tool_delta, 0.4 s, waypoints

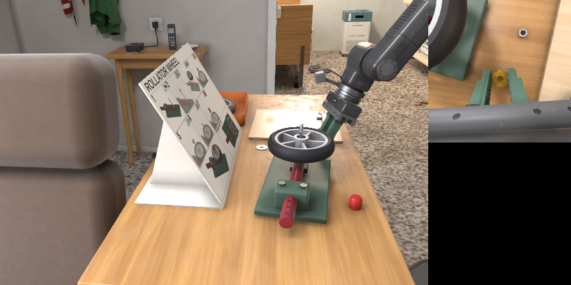R 263 420 934, -42 91 -4, -9 0 100, 24. Camera 457, -1 41 91, 100 4 0

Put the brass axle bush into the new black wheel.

R551478435502500496476
